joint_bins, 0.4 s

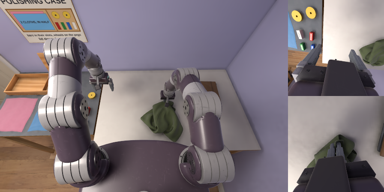R joints -4 69 27 61 -3 15 6, 532 -161 828, 14 0 -99, 1 -100 0, 8. L joints 8 42 18 85 0 35 -8, 503 249 1022, 0 0 -100, 0 -100 0, 94. Torso joints 858. Base. Head 0 58. Camera 13 1 1720, 53 0 -85, 0 -100 0

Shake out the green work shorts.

123 97 139 152 120 119 141 21 128 128 128 128 128 128 128 255 128 128 128 128 128 128
